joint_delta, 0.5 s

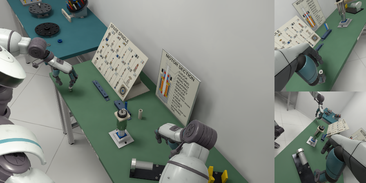R joints 75 55 -27 107 101 -93 -46, 639 -287 217, 0 1 -100, 4 100 1, 41, tips 22 15 146, 22 100 148, 9 54 93. L joints 140 106 -124 134 75 -45 2, 472 409 89, 0 -1 -100, -87 49 0, 37, tips 22 -29 153, 34 -87 154, 9 -87 154. Torso joints 389. Base. Camera 162 -707 1143, 42 57 -70, 84 -54 7

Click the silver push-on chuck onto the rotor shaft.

R499500500500500500500500t500500500i500500500m500500500 L435485503484456557523501t500500500i499500500m500500500 T501 B500500500
